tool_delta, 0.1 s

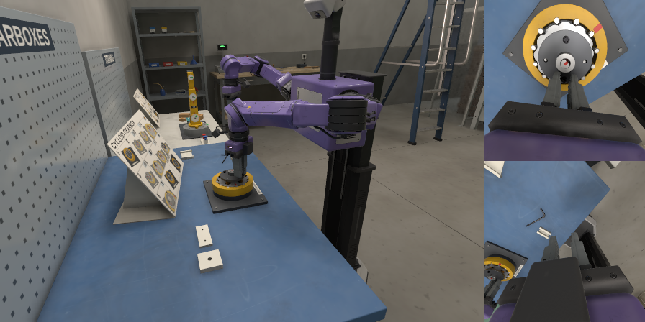R -53 312 1279, 0 100 0, 47 0 88, 26. L -20 420 847, 0 100 0, 60 0 80, 17. Base. Camera 514, -1 41 91, 100 3 0

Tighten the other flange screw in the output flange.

R500500500 L499500491500500477500 B500500500
